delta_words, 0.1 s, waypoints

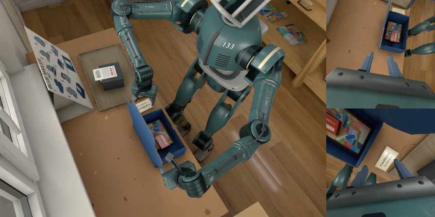R -22 1051 695, 1 100 0, -97 1 25, 74. L 82 938 324, -29 81 51, 87 1 49, 40. Base. Camera 1156, 5 85 53, 100 -6 0

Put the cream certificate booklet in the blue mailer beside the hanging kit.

R left 8 down 3 away 15 cw 24 L up 2 tipaway 0 B500500500
